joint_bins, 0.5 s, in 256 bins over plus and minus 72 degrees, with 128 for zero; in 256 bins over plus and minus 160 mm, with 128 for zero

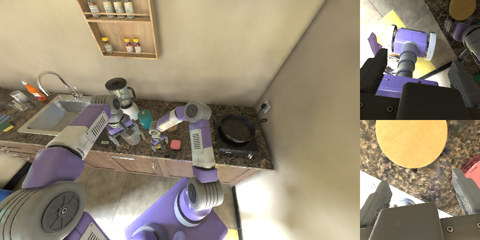R joints 27 46 29 110 117 -47 -133, 440 -191 61, 0 0 -100, -1 -100 0, 94. L joints -39 32 -4 80 -14 80 39, 427 -38 360, 0 0 -100, 0 -100 0, 94. Torso joints 352. Camera 28 -47 875, 49 -39 -78, -63 -78 0

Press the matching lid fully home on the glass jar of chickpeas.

126 140 125 116 124 128 125 255 128 128 128 128 128 128 128 255 128
